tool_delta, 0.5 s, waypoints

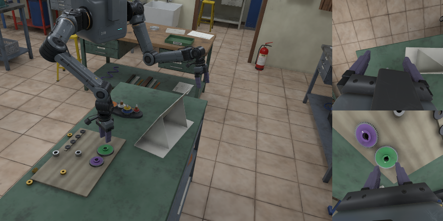R -247 930 1150, 0 100 0, -69 0 72, 43. L 311 805 1621, 27 94 -21, -61 0 -79, 94. Base. Camera 1031, 4 54 84, 100 -8 0

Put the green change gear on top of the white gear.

R505496556500500499500 L500499500 B500500500
